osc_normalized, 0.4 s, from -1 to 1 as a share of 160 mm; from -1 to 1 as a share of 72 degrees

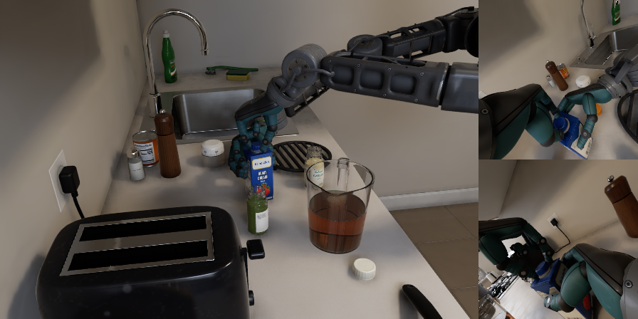R 736 121 86, -15 95 -28, 99 17 3, 47, tips 19 12 124, 22 74 125, 4 74 126, -12 74 123. L 735 119 136, 0 -9 -100, -89 45 -4, 9, tips 9 -29 123, 16 -62 125, 7 -44 63, -10 -37 58. Camera 841 946 525, -7 -89 -45, -99 10 -5

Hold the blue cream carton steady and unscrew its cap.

[0.000, 0.000, 0.000, 0.000, 0.000, 0.000, 0.34, 0.009, 0.004, 0.000, -0.003, 0.006, 0.003, 0.000, 0.000, 0.000, 0.000, 0.000, 0.000, 0.000, -0.008, -0.005, 0.000, 0.000, 0.174, 1.00, 0.000, 0.000, 0.000, 0.000, 0.000, 0.000, 0.000, 0.000, 0.000, 0.000, 0.000, 0.000]
